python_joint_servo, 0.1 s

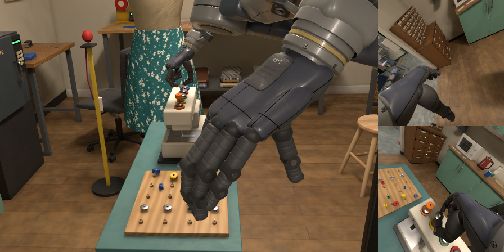R joints 87 86 -97 70 121 -59 -48, 456 -497 263, -5 13 -99, 93 37 0, 11, tips 18 28 107, 18 63 109, 6 45 63, -10 43 56, -22 42 51. L joints -3 106 73 106 -73 -99 -83, 379 469 451, 0 0 -100, -96 -29 0, 96, tips 15 12 123, 21 -106 124, 4 -106 125, -13 -107 122, -28 -104 102. Torso joints 670. Base. Camera 437 805 661, 0 -92 -39, -100 2 -4
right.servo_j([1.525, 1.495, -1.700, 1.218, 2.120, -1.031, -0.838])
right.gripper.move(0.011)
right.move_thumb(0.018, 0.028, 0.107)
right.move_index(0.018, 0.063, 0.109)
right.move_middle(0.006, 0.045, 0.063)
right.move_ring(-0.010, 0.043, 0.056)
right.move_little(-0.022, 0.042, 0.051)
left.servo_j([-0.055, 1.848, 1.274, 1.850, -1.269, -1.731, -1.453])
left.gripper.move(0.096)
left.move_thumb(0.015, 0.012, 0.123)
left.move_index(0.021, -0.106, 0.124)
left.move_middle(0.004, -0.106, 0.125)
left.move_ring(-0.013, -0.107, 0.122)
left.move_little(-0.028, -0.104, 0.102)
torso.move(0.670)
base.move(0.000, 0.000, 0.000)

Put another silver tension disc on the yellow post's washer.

right.servo_j([1.502, 1.465, -1.696, 1.148, 2.112, -1.044, -0.885])
right.gripper.move(0.000)
right.move_thumb(0.019, 0.038, 0.103)
right.move_index(0.020, 0.052, 0.103)
right.move_ring(-0.010, 0.043, 0.055)
right.move_little(-0.021, 0.041, 0.052)
left.servo_j([-0.055, 1.846, 1.281, 1.855, -1.266, -1.726, -1.459])
torso.move(0.673)
